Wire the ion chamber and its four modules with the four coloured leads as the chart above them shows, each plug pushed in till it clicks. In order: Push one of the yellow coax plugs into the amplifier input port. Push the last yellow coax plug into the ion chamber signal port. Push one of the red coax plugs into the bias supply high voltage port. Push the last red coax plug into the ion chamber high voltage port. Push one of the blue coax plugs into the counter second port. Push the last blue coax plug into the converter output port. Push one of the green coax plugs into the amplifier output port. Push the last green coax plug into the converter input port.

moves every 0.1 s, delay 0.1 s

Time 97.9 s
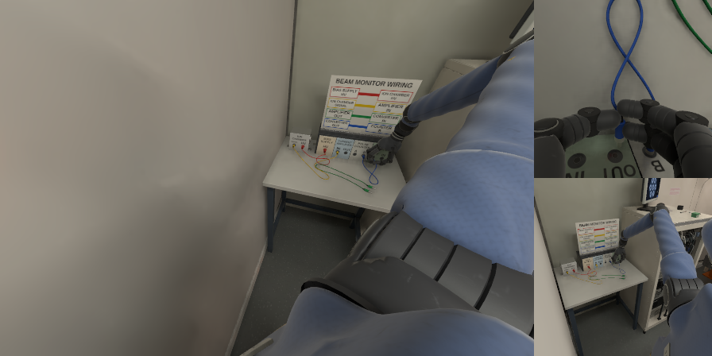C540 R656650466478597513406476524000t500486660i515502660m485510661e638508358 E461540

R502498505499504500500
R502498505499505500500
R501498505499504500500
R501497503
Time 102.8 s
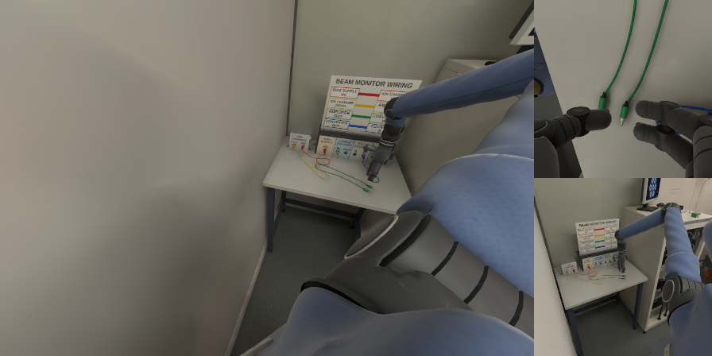C540 R634648428490598484556519580026t500475658i515524660m485524660e647504345 E461540

R499505499
hold
R500498498
hold
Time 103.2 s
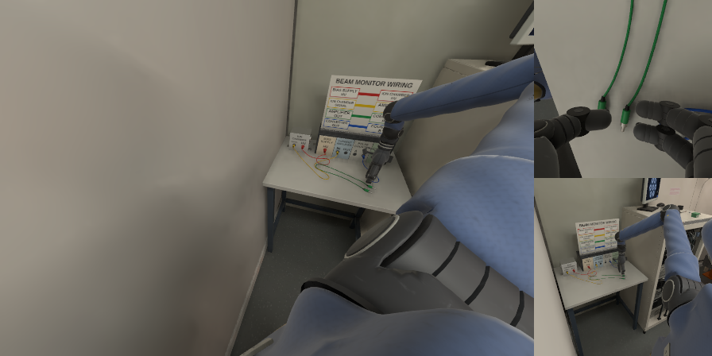C540 R633651427489598484558519579026t500475658i515524660m485524660e648507345 E461540

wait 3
R500498498
R501498498
hold
hold
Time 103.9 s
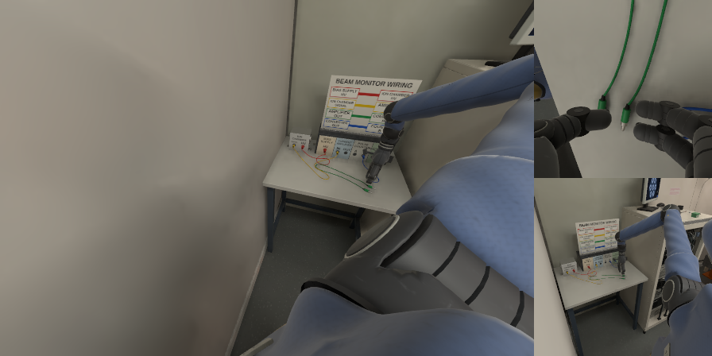C540 R634651427489598484557519580026t500475658i515524660m485524660e648507345 E461540

R499493498500497500500
R499488498500491500500
R499486496501478500500
R498487493501465500500e483484513
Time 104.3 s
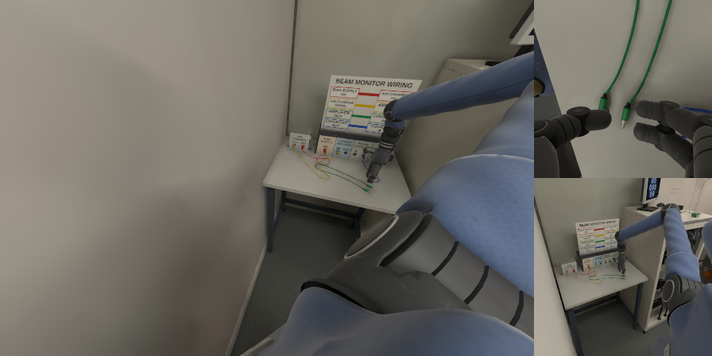C540 R634649427490598483552519583026t500475658i515524660m485524660e647505345 E461540

R497491492500456500500e478481517
R496495492500449500500e476481517
R496498490500446500500e476479514
R497497490500446500500e477477510
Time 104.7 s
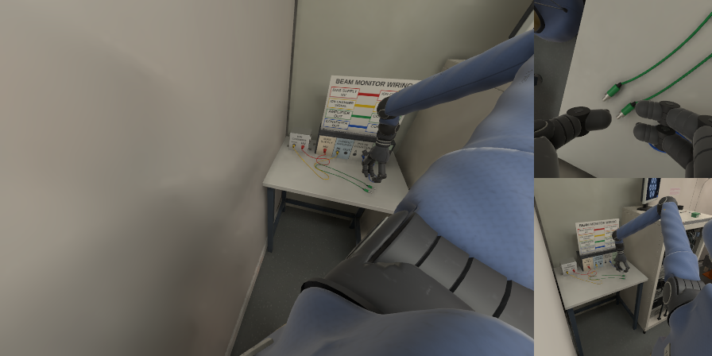C540 R633646424502598481491519598026t500475658i515524660m485524660e638495349 E461540

R497496490500446500500e478476507
R497497489501446500500e480476503
R498497489501447500500e482477499
R498496490501447501500e485478496
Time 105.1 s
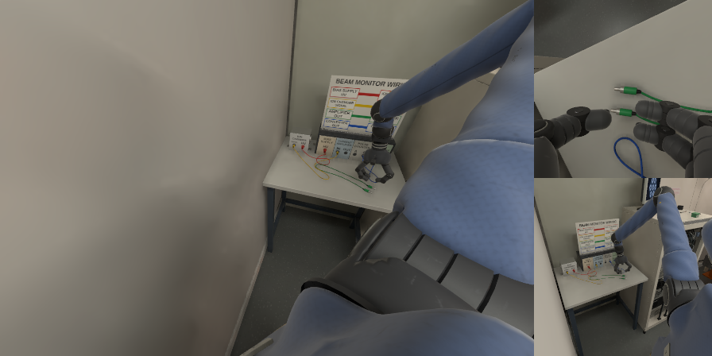C540 R632645421516598489421519558026t500475658i515524660m485524660e628482351 E461540

R497497490500448501500e487480495
R498497490501449500500e490483494
R498498490501451500500e493486493
R499498490501452501500e496489493
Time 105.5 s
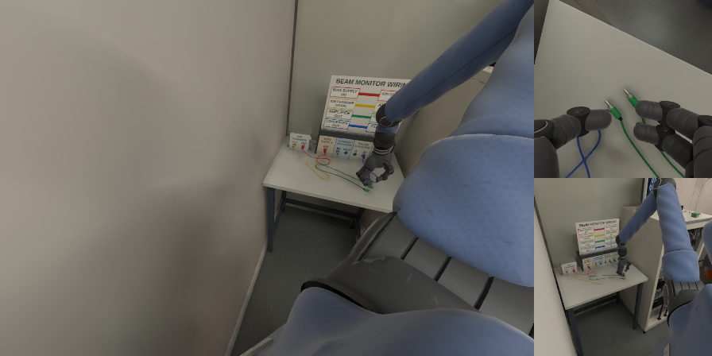C540 R631645418519598503403519483026t500475658i515524660m485524660e621470348 E461540

R499505492500461501500
R499511494501473500500
R500514496501486500500
R500511498500495501500
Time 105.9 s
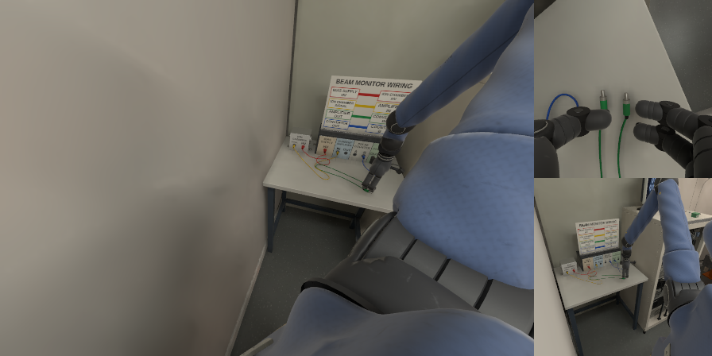C540 R631648415514598513430519432026t500475658i515524660m485524660e620467347 E461540

R500506499
hold
hold
hold
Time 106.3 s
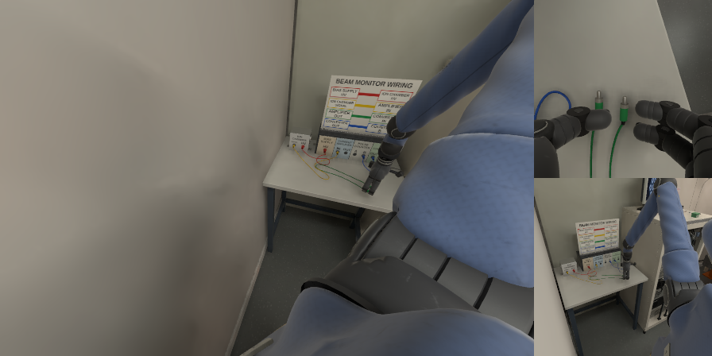C540 R631651415513598514433519428026t500475658i515524660m485524660e621470348 E461540

hold
R500493499500497500500
R500488499500491501500
R499486500498478502500
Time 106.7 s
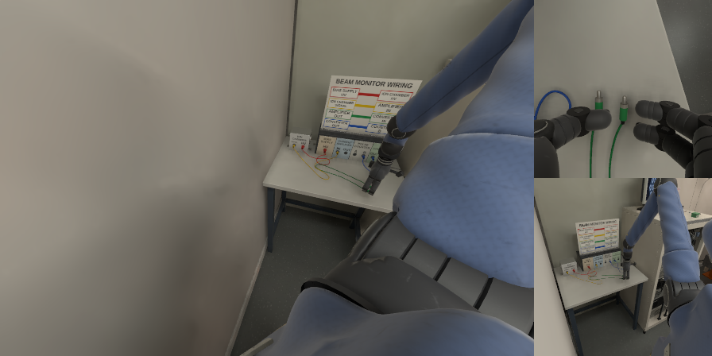C540 R631650415512598514436518426026t500475658i515524660m485524660e620468346 E461540

R499487501496466502500e491495503
R499491503495458502500e488498510
R498496502495454502500e488503515
R499497504495451501500e483504520
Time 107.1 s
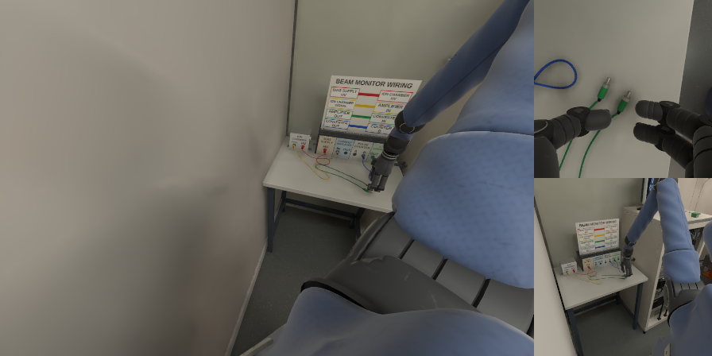C540 R630646416502599511484511402026t500475658i515524660m485524660e614465349 E461540

R498497503494450500500e476505525
R497497503494449498500
R497497502495449497500
R497497503496448496500e459505532
